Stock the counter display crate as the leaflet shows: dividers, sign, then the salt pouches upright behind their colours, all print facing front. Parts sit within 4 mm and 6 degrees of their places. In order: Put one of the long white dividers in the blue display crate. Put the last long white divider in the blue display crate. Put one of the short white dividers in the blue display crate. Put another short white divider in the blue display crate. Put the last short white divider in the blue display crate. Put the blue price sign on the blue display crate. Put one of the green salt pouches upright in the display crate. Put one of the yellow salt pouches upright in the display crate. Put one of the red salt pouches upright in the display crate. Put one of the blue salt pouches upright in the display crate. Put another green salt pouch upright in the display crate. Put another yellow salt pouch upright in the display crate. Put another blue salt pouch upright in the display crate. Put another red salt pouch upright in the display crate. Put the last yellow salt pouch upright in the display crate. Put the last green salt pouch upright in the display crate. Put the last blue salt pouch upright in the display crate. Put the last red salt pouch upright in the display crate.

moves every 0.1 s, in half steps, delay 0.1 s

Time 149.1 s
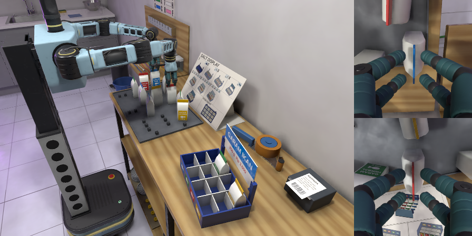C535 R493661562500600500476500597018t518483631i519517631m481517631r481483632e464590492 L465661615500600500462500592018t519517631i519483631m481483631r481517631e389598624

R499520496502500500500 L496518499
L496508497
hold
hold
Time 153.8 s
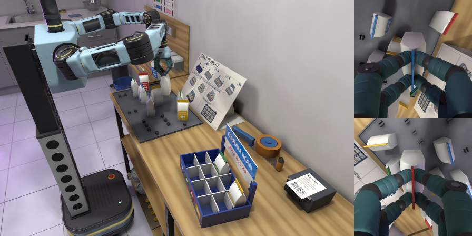C535 R486628528506600500401506510000t518494630i519506631m481507631r481494631e468573452 L473626568504600504579494561000t519506630i519494630m481494630r481506630e406582607

R486476456498456498500 L504474440500546498500
R488478459498458498500 L504474440500546498500
R489482465500464498500 L505480444500544498500
R491484476500474500500 L504492452500540498500
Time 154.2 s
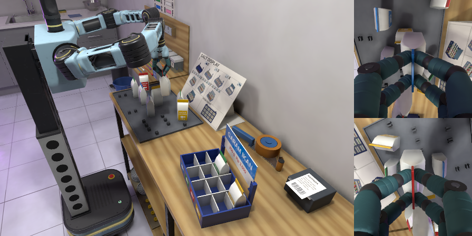C535 R484625521508600501401508486000t518494630i519506631m481507631r481494631e467572446 L474622558506600503591494540000t519506630i519494630m481494630r481506630e409581602

R493490486500484500500 L501506464500530498500
L498516479500518498500
R496496499 L498516491
R496496501 L496510499
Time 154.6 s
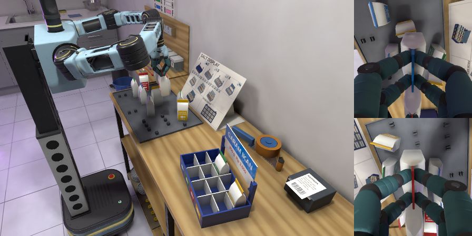C535 R484624518508600502403508477000t518494630i519506631m481507631r481494631e466573442 L475624552507600502597493524000t519506630i519494630m481494630r481506630e412581597

hold
hold
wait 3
L495498503
R495498505 L493498505
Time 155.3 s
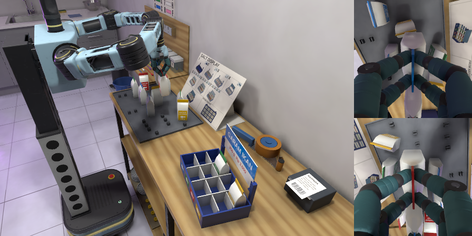C535 R484624518508600502403508477000t518494630i519506631m481507631r481494631e466573442 L475625552507600502597493524000t519506630i519494630m481494630r481506630e412582598

hold
Rt501522487m500466474
hold
hold
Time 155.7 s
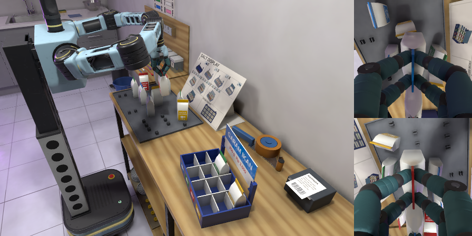C535 R484624519508600502403508477000t519494630i519506631m481507631r481494631e466573442 L475625553507600502597493524000t519506630i519494630m481494630r481506630e411582598

hold
B500496500
B500490500
L498496500 B500484500
B500478500
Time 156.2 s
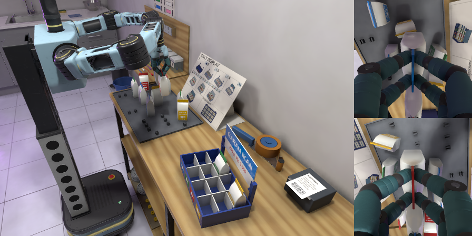C535 R484624518508600502403508477000t519494630i519506631m481507631r481494631e467573441 L475625552507600502597493524000t519506630i519494630m481494630r481506630e412582597

B500471500
Lt500480488m500534474 B500464500
B500459500
B500454500
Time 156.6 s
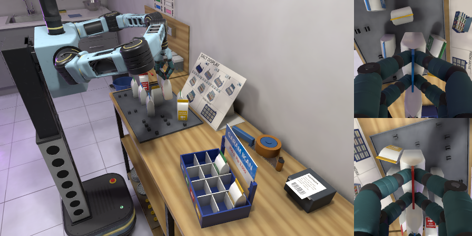C535 R489624508508600502403508477000t519494630i519506631m481507631r481494631e472573431 L481625542507600502597493524000t519506630i519494630m481494630r481506630e417582586

B500450500
B500445500
B500442500
B500439500
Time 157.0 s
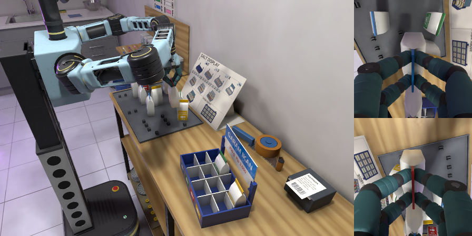C535 R498624489508600502403508477000t519494630i519506631m481507631r481494631e481573412 L490625523507600502597493524000t519506630i519494630m481494630r481506630e426582568

B500436500
B500434500
B500433500
B500433500
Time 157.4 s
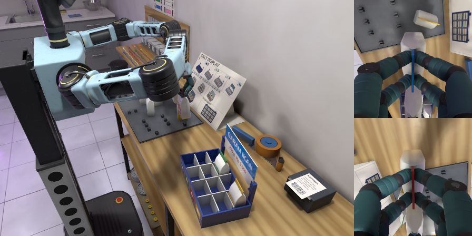C535 R510624465508600502403508477000t519494630i519506631m481507631r481494631e493573388 L502625499507600502597493524000t519506630i519494630m481494630r481506630e438582544

B500433500
B500434500
B500436500
B500438500
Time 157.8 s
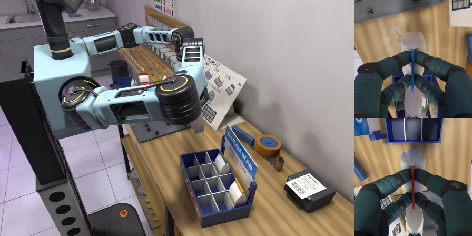C535 R524624436508600502403508477000t519494630i519506631m481507631r481494631e508573357 L515625470507600502597493524000t519506630i519494630m481494630r481506630e453582513

B500441500
B500445500
B500449500
B500453500
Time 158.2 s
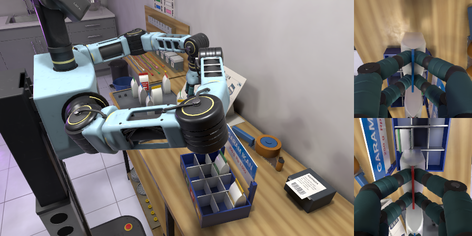C535 R535624415508600502403508477000t519494630i519506631m481507631r481494631e518573336 L526625449507600502597493524000t519506630i519494630m481494630r481506630e463582492

B500458500
B500464500
Rt499521487i500464471m500466473 B500470500
B500476500
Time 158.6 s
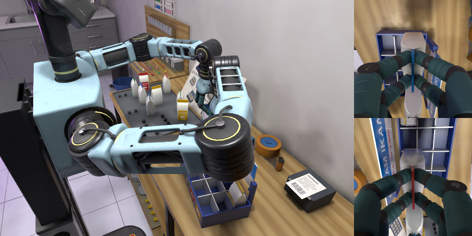C535 R541624401508600502403508477000t519494630i519506631m481507631r481494631e524573325 L533625435507600502597493524000t519506630i519494630m481494630r481506630e469582481

B500482500
B500489500
B500495500
hold
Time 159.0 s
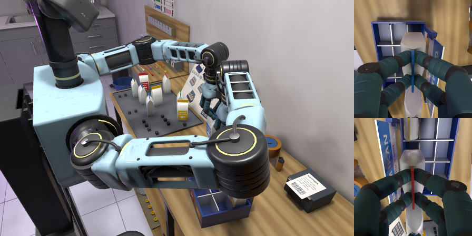C535 R545624394508600502403508477000t518493630i519506631m481506630r481494631e527573318 L536625428507600502597493524000t519506630i519494630m481494630r481506630e472582474

hold
hold
hold
hold
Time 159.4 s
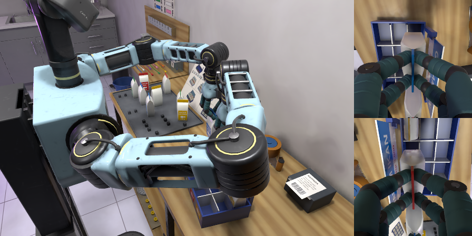C535 R545624394508600502403508477000t518493630i519506631m481506630r481494631e527573317 L536625428507600502597493524000t519506630i519494630m481494630r481506630e472582473

R502514500 L502514502
R508534502500502500500 L507534505
R514572503500502502500 L513572507
R514600503 L513596507498502498500
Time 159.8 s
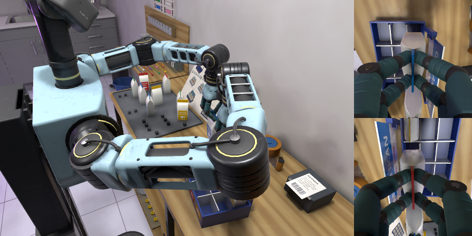C535 R546628394507600502403508478000t518493630i519506631m481506630r481494631e528575318 L537628428507600502597493524000t519506630i519494630m481494630r481506630e473584473

R508600502 L507598504
R500580500 L502578502
R496544499 L496544501
R494518499
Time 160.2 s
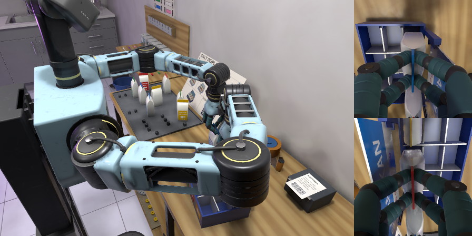C535 R548645394506600501403506478000t518493630i519506631m481506630r481494631e529581319 L540645429507600502597493523000t519506630i519494630m481494630r481506630e473591473

L494502501
hold
hold
hold
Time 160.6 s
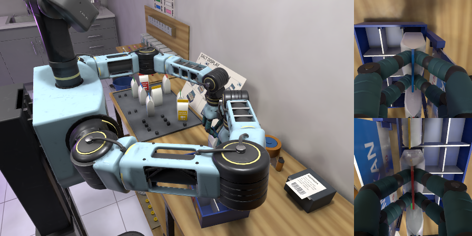C535 R548646394507600502403507478000t518493630i519506631m481506630r481494631e529581318 L539646429508600502597492523000t519506630i519494630m481494630r481506630e473592473

hold
R496500501 L496500501t500481489i500534474r500466474
R495508503 L496508501
R495534503502502498500 L496534501
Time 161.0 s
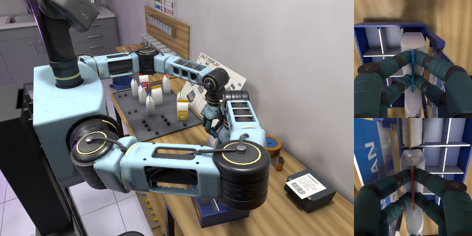C535 R548647394507600502403507478000t518493630i519506631m481506630r481494631e529582319 L539647429508600502597492523000t519506630i519494630m481494630r481506630e473592473

R495560503 L498560502500498500500
R496576501e505524513 L498574502
R496574501500500500500 L498574502
R496554499 L496554501500500498500
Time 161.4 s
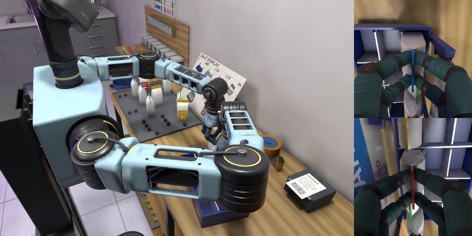C535 R548659395507600502403507479000t518493630i519506631m481506630r481494631e530586320 L539658429507600502597493524000t519506630i519494630m481494630r481506630e473597473

R496532499 L496532501
R496512499 L494512501
R496502501
hold
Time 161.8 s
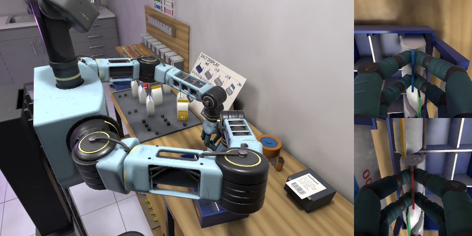C535 R548663394507600502403507479000t518493630i519506631m481506630r481494631e530587320 L539663429508600502597492524000t519506630i519494630m481494630r481506630e473600472

Rt501521487i500465472
L498498502
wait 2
Rt500511495i500480489m500481489r500520489 Lt500490495i500519489m500519489r500481489
Rt499500500i500500501m500501500r500501500 Lt500499500i500499500m500500501r500500501
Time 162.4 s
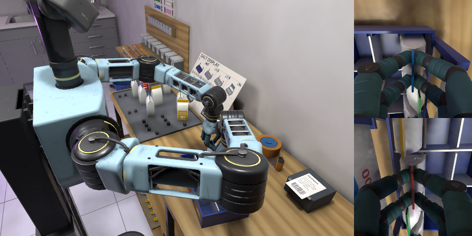C535 R548663395507600503403507479000t518493630i519506631m481506630r481494631e530587321 L539663429508600502597492524000t519506630i519494630m481494630r481506630e473600472

R498496500t500498500i500502500m500502500r500498500 L498496502t500502500i500498500m500498500r500502500
R498496500t500496500i500504500m500504500r500496500 L498494502t500504500i500496500m500496500r500504500
R498488500t500496499i500504499r500496499 L498486500
R498476502 L498472500
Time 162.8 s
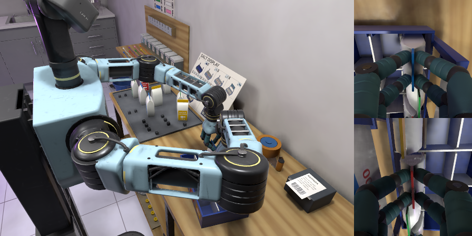C535 R548663394507600503403507479003t518490630i519509631m481510631r481491631e530587321 L539663429508600502597492524003t519509630i519490631m481491631r481510631e473599472

R498448502t500499500m500502500 L498440500
R498422502m500501500 L496408501
R497396505500494500500i500501500r500499500 L497380505i500499500m500499500r500501500
R497382514500484500500i500502500m500501500r500498500 L497374514500502502500t500501500i500498500m500498500r500502500
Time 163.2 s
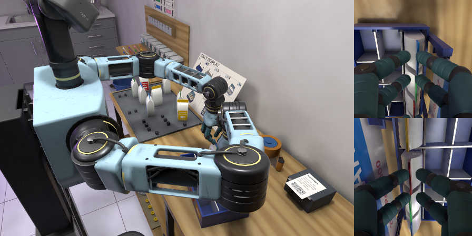C535 R548653395507600503403507479007t518488630i519511631m481512631r481489631e530585319 L540651429508600502597492524006t519511630i519489630m481489631r481511631e473595473

R503392535498462502500t500499500 L502408541499508504500t500502500
R508412561497436504500m500501500 L504458572499512506500t500502501m500498500r500502500
R513438586495410505500m500501500 L509514608499518506500
R514452605495394505500t501499500e509482608 L511552631498520508500t500501501i500499501
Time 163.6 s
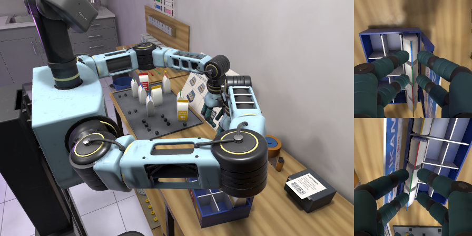C535 R549636401505600504411506454010t518487630i519513631m481513631r481487631e530579323 L540637437506600501598494519009t519513630i519487630m481487631r481513631e472588476

R514462611493386503500 L511570639498522508500
R512464611496384501500t500500501 L509572630500520508500
R509478598496394499500 L506556603501516504500
R506492581498410500500 L504540572502512502500
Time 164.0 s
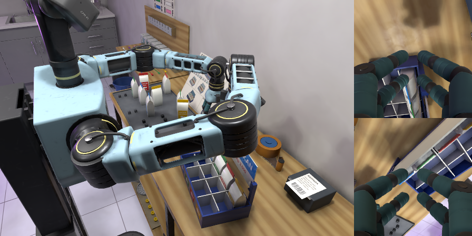C535 R552628423500600501467500405010t518487631i519513631m481513631r481487631e530576348 L542650462500600499600500506011t519513631i519486631m481487631r481513631e467594482

R503508554498440498500 L501520537
R502516529500466498500 L499508514
R502514511500486498500
hold
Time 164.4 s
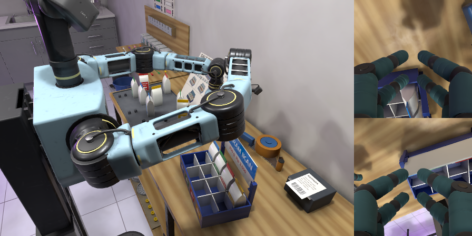C535 R552630430500600500495500400010t518487631i519513631m481513631r481487631e528578357 L543653467500600499600500503011t519513631i519486631m481487631r481513631e467595483

hold
hold
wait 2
R498500498 L499498496
R499500496
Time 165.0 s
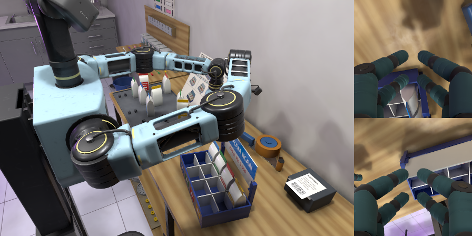C535 R553630430500600500495500400010t518487631i519513631m481513631r481487631e528578357 L543653467500600500600500503011t519513631i519486631m481487631r481513631e467595483

hold
hold
hold
hold
B500502500
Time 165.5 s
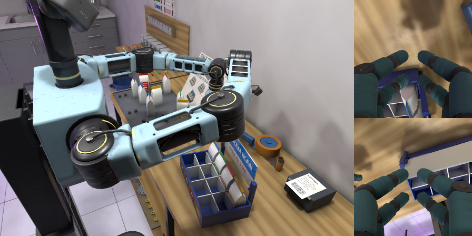C535 R553631430500600500495500400010t518487631i519513631m481513631r481487631e528578357 L543653467500600500600500503011t519513631i519486631m481487631r481513631e467595483

B500509500
B500520500
B500530500
L492500509 B500540500
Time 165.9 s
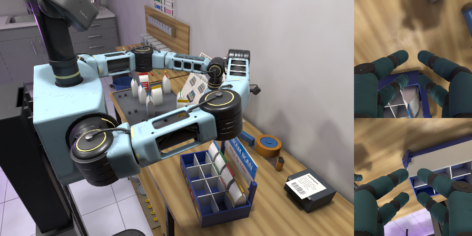C535 R550631435500600500495500400010t518487631i519513631m481513631r481487631e525578364 L540653472500600500600500503011t519513631i519486631m481487631r481513631e464595489

B500548500
B500555500
B500560500
B500563500
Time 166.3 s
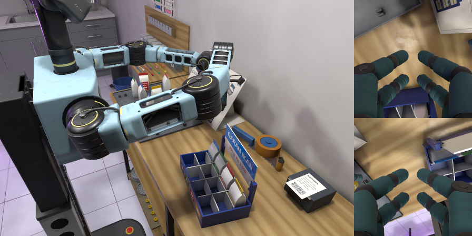C535 R540631456500600500495500400010t518487631i519513631m481513631r481487631e515578383 L530653493500600500600500503011t519513631i519486631m481487631r481513631e454595509

B500565500
B500565500
B500563500
B500559500
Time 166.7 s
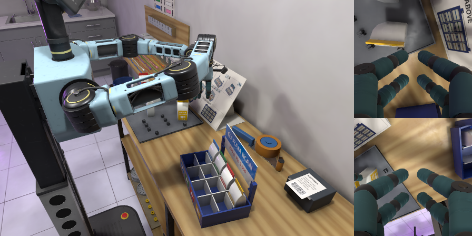C535 R529631478500600500495500400010t518487631i519513631m481513631r481487631e506578402 L520653514500600500600500503011t519513631i519486631m481487631r481513631e445595527

B500554500
B500547500
B500539500
B500530500
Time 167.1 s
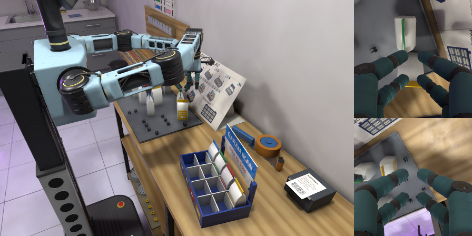C535 R519631499500600499495499400010t518487631i519513631m481513631r481487631e494578426 L509653536500600499600500503011t519513631i519486631m481487631r481513631e434595551

B500519500
B500508500
hold
hold
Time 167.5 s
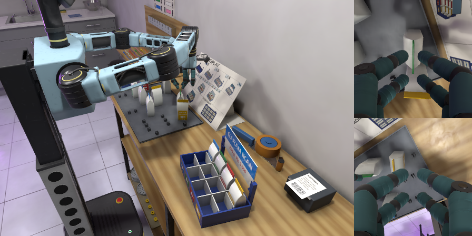C535 R517631503500600500495500400010t518487631i519513631m481513631r481487631e492578430 L507653540500600500600500503011t519513631i519486631m481487631r481513631e432595555

hold
hold
hold
hold
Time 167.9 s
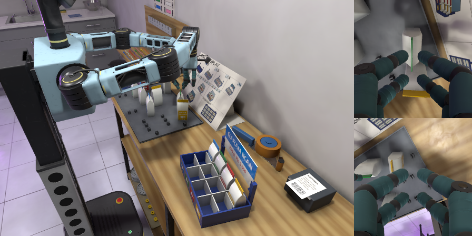C535 R517631503500600500495500400010t518487631i519513631m481513631r481487631e492578430 L507653540500600500600500503011t519513631i519486631m481487631r481513631e432595555

hold
hold
L496508497t500504500i500497499m500496500r500504500
L494520499
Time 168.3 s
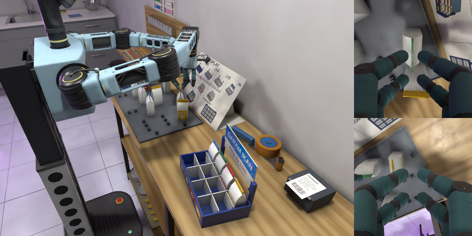C535 R517631503500600500495500400010t518487631i519513631m481513631r481487631e492578430 L507653540500600500600500503012t519514631i519486631m481486631r481514631e431595555

L494528501t500503500i500497500
L494528501
hold
L496508499
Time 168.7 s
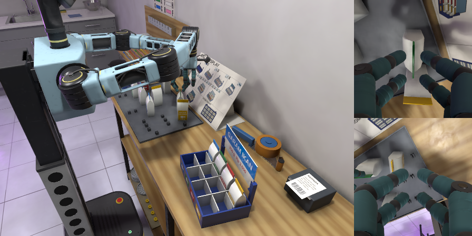C535 R517631503500600500495500400010t518487631i519513631m481513631r481487631e492578430 L507658540500600500600500503017t519517631i519483631m481483631r481517631e431597556

hold
hold
hold
L498510500502498500500
L498520500
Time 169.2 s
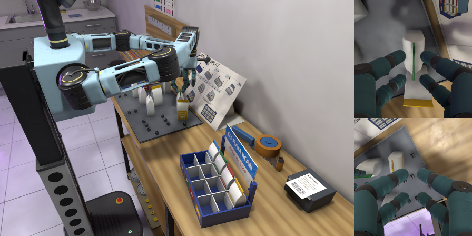C535 R517631503500600500495500400010t518487631i519513631m481513631r481487631e492578430 L507659540500600500600500503018t519517631i519483631m481483631r481517631e431597556

L498528500
L498528500
L496520499
hold
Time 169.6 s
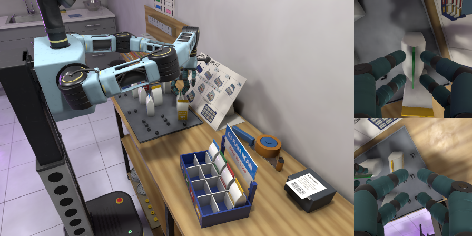C535 R517631503500600500495500400010t518487631i519513631m481513631r481487631e492578430 L507663540500600501600500504018t519517631i519483631m481483631r481517631e432599555

hold
hold
Rt500496500i500504500m500504500r500496500 Lt500495500i500505500m500504500r500496500
L498498500
Lt500495500i500505500r500496500
